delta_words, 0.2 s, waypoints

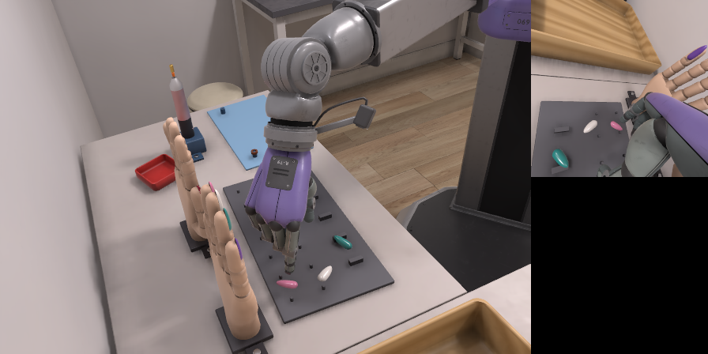R -4 458 444, 6 98 16, -37 17 -91, 43, tips 15 5 121, 15 90 122, 6 36 87, -9 31 79, -19 33 70. Base. Camera 1312, -7 61 79, 99 11 0

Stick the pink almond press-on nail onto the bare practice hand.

R down 8 near 1 open 1t500500500i500500500m500500500r500500500l500500501 B500500500
